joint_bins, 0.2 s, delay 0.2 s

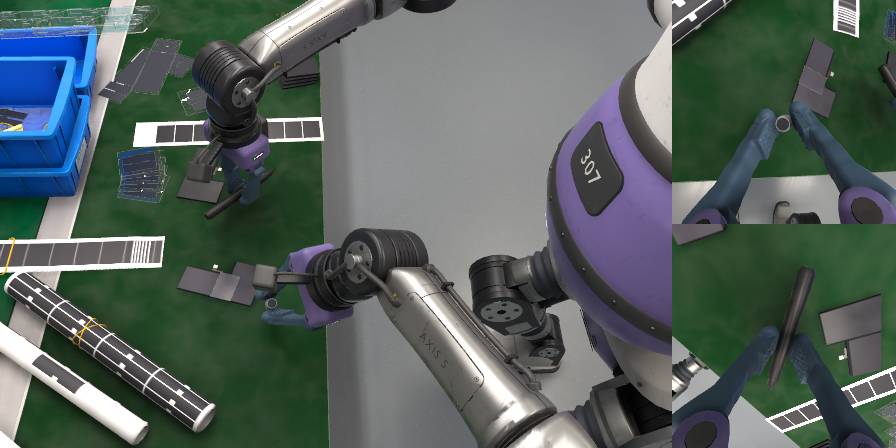R joints 82 2 -91 41 -95 83 -5, 636 -66 792, 0 0 -100, 70 -72 0, 13. L joints 77 41 -93 103 47 -55 100, 584 141 813, 57 -22 -79, 28 -85 45, 13. Torso joints 154. Camera 546 536 1504, -5 -60 -80, -100 3 4

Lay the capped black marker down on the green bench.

130 126 130 124 128 130 183 25 114 128 142 126 125 142 155 25 128
